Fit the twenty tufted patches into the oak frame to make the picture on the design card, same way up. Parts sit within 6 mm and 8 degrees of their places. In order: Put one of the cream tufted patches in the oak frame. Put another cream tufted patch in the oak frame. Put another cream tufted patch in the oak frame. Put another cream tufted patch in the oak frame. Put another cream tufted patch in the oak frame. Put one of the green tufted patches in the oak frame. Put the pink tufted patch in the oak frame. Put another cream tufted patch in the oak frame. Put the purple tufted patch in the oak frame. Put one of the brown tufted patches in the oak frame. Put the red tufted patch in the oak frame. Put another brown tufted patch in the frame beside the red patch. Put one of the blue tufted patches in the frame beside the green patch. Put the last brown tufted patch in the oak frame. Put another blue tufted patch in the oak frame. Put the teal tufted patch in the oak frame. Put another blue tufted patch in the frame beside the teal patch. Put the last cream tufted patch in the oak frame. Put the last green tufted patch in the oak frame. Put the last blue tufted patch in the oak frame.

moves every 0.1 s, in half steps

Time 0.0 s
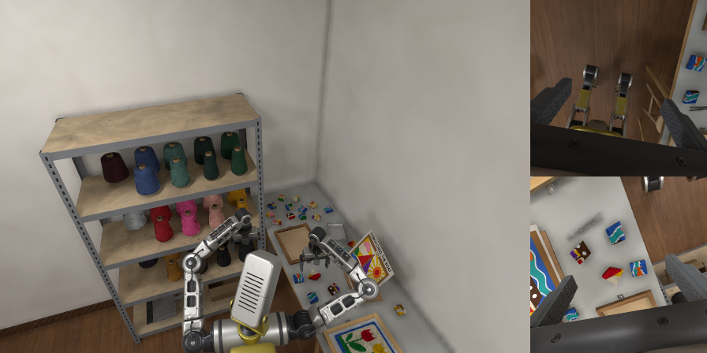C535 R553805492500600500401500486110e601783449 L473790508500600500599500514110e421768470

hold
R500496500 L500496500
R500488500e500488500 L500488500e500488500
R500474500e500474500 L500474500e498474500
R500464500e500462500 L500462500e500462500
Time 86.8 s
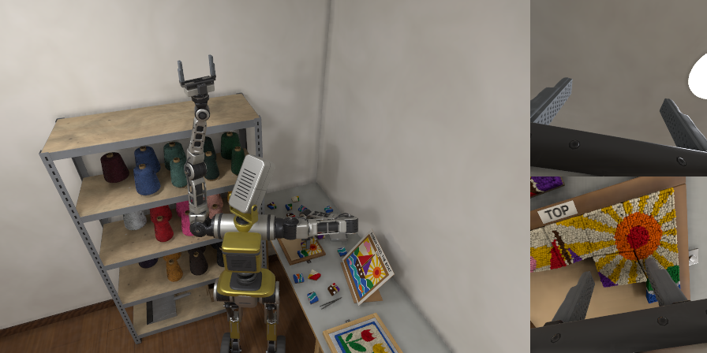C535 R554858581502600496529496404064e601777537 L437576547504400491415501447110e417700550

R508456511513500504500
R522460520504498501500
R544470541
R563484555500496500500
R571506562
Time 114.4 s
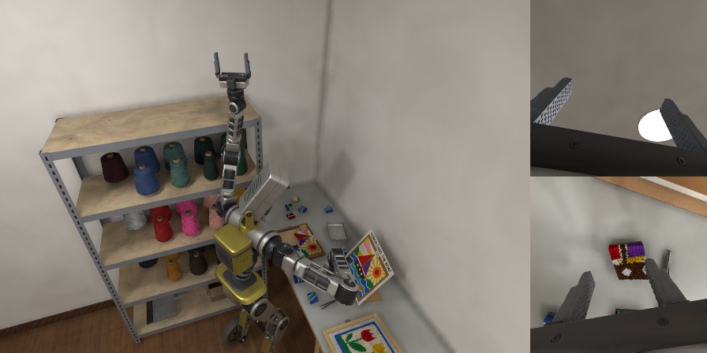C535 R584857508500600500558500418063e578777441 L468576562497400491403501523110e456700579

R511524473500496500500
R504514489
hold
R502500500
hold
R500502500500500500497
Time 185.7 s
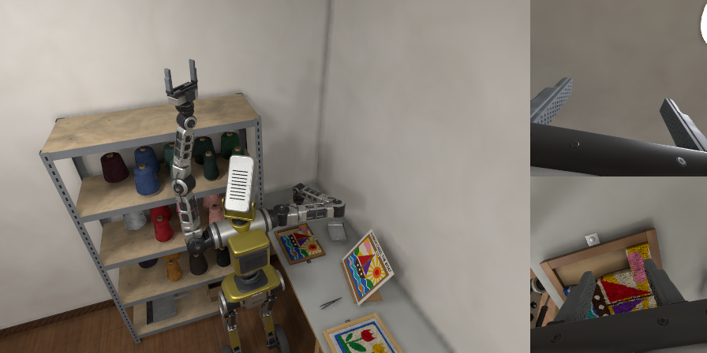C535 R544841622500600500596500527061e589776567 L427576528508400494450501414110e410701521

B500500521
B500500513
R502500500 L502500502 B500500505
hold
hold
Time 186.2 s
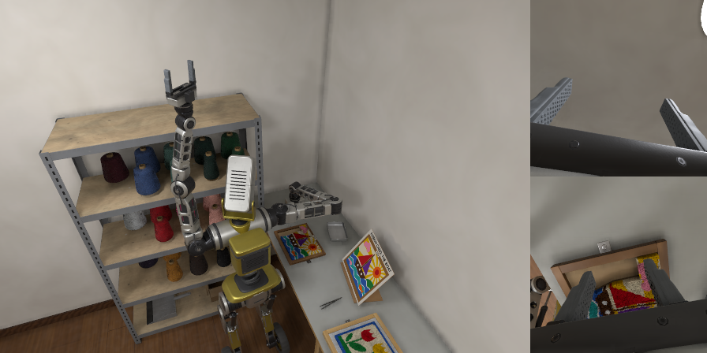C535 R540841625500600500595500531061e587776572 L427576526508400495453501411110e410701519

hold
hold
R503506526502516502500
R504514554504536501500
R506522584506556501500
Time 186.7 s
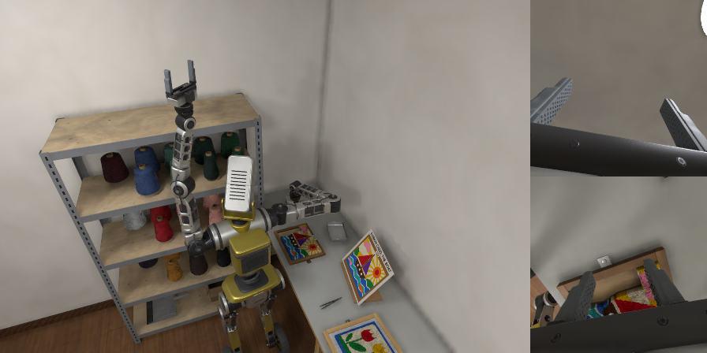C535 R540843633500600502599500513061e586776575 L427576526508400494453501412110e410701519

R508528608510570500500
R509526616512576498500
R512518618511576496500
R512510620511576496500
R512506620511576494500
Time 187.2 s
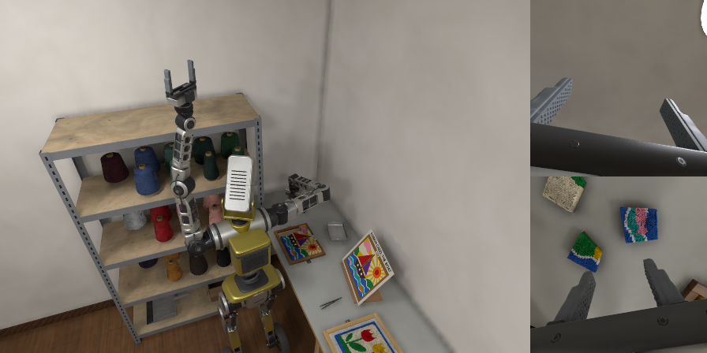C535 R544848666507599509583500444061e575775597 L427576526508400495453501411110e410701519

R511514616511576492500e425498587
R512526608509574492500
R511530594507564493500
R508534576504554491500
R506530554505542493500
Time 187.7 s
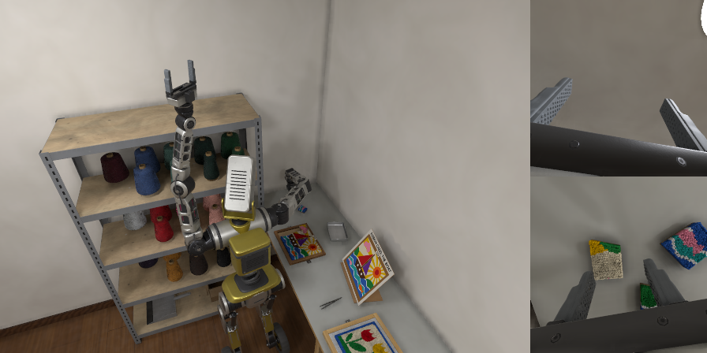C535 R546856691519598507535499406061e551778619 L427576526508400495453501411110e410701519

R502526534503530495500
R503518518502516498500
R501508506502506498500
hold
hold
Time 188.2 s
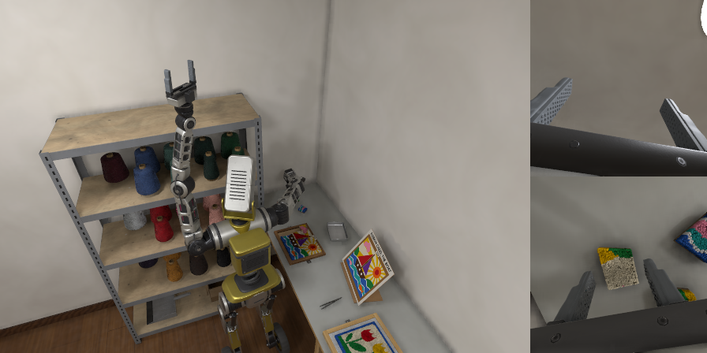C535 R547859694522597506525500403061e541783623 L427576526508400494453501411110e410701519

R500502500500500500496
R502512502500498500500
R502524502
R500522500
R500514500
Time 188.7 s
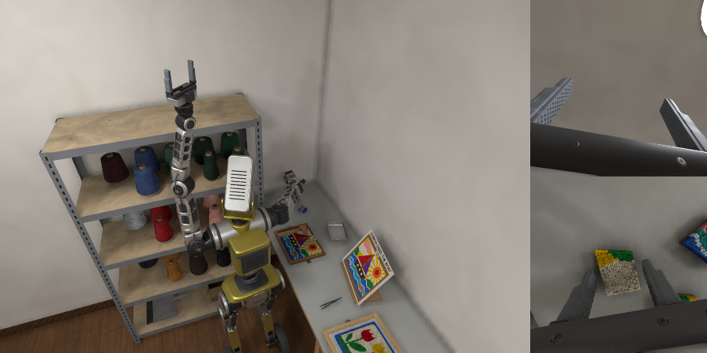C535 R547863694522597506526500403057e539786623 L427576526508400495453501411110e410701519

R500506500
hold
hold
R500500500500500500482
hold
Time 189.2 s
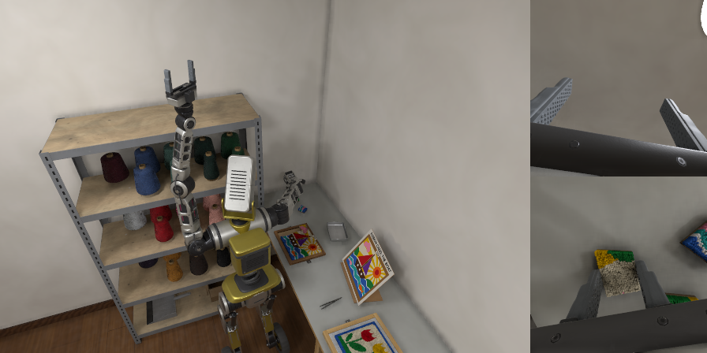C535 R547864694522597506526500403042e539786623 L427576526508400494453501411110e410701519

hold
hold
R500500500500500500495
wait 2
R500472500
R500446500500496500500
R501446494500482500500
R499462484498466500500
